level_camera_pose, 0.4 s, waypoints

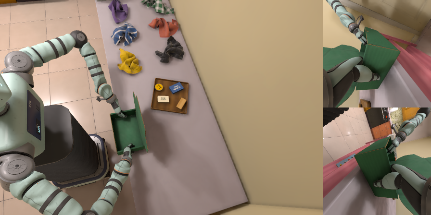R -47 1152 228, 44 88 17, -21 -9 97, 4, tips 11 47 102, 18 62 105, 4 64 105. L -122 1154 477, 47 88 9, -39 12 92, 3, tips 9 -46 102, 17 -60 105, 4 -63 105. Base. Camera 1180, 9 91 41, 99 -10 0
R488788307544588517479491597004t500500500i500500500m500500500 L470788369547588509461512592003t500500500i500500500m500500500 B500500500

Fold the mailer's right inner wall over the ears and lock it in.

R488788307544588519478490597000t507529480i499484496m499490497 L470790369547588509462511592000t509471481i500518494m500509498 B507503488
